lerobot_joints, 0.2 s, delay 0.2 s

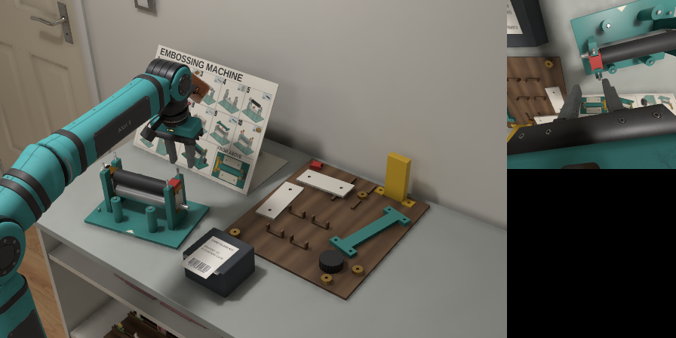R joints 12 -9 100 1 83 -4, 577 -107 187, 10 -1 -99, 13 99 0, 37. Base. Camera -660 -690 1117, 77 26 -58, 29 -96 -3
{"j1.pos": 12.0, "j2.pos": -8.7, "j3.pos": 99.6, "j4.pos": 0.6, "j5.pos": 83.3, "j6.pos": -4.5, "grip.pos": 34, "forward.pos": 0.0, "left.pos": 0.0, "turn_left.pos": 0.0}

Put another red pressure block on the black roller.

{"j1.pos": 18.5, "j2.pos": -4.1, "j3.pos": 93.5, "j4.pos": 4.2, "j5.pos": 70.0, "j6.pos": -11.6, "grip.pos": 34, "forward.pos": 0.1, "left.pos": 0.0, "turn_left.pos": 0.0}
